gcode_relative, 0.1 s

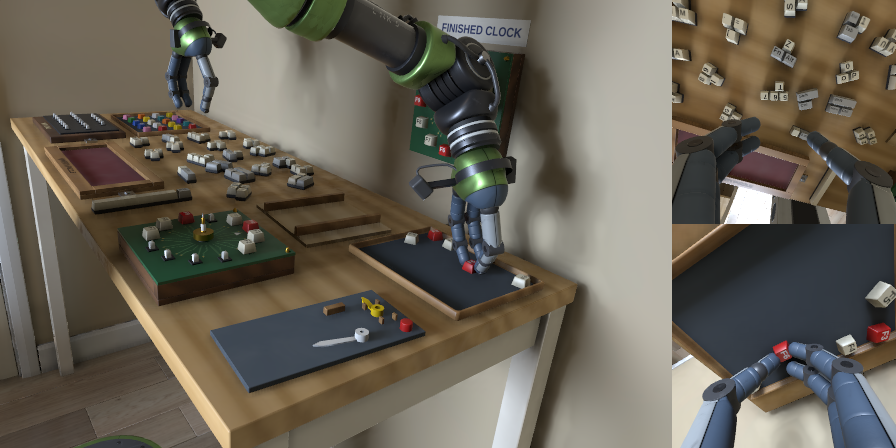R 523 -350 843, 20 -1 -98, 40 91 7, 7, tips 0 -13 146, 12 13 147, -12 10 147. L 377 262 954, 0 -1 -100, 26 -97 1, 50, tips 0 34 145, 12 -34 146, -12 -33 147. Base. Camera -10 -746 1129, 56 74 -37, 81 -58 6

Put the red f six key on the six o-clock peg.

T1 G91 G1 X-0.4 Y0.1 Z2.8 A0.0 B0.0 C-0.2 S4.7
T1 M100 (thumb) 0.0 1.2 0.2
T1 M100 (index) 0.0 -1.3 -0.3
T2 G91 G1 X0.0 Y0.0 Z0.0 A0.0 B0.0 C0.0 S50.2
